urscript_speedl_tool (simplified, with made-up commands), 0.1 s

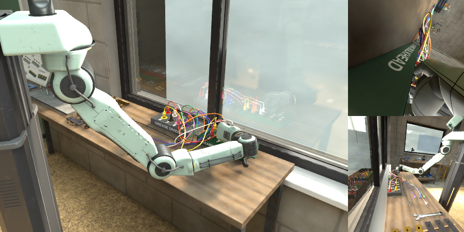R 267 681 1252, 44 20 87, -90 3 44, 0, tips 24 42 128, 29 69 132, 8 54 75, -14 52 67. Base. Camera 742, 0 44 90, 100 0 0

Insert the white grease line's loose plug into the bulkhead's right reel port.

speedl(in_tool([0.000, 0.000, 0.000, 0.00, 0.00, 0.00]), a=5)
rq_move(255)
set_thumb([0.002, 0.002, -0.010])
set_index([0.001, -0.017, -0.024])
set_middle([0.000, 0.000, 0.000])
set_ring([0.000, 0.000, 0.000])
set_base([0.000, 0.000, 0.00])
